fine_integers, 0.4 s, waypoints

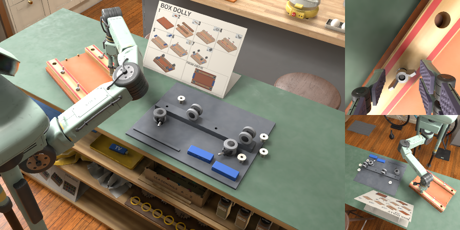R 750 195 953, 0 0 -100, -92 -39 0, 45. Base. Camera -69 -778 1894, 56 45 -69, 65 -76 2
74956,19523,95321,-26215,17272,30,4462,0,0,0

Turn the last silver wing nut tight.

74869,19491,95255,-31265,2860,31,4515,4,-9,1
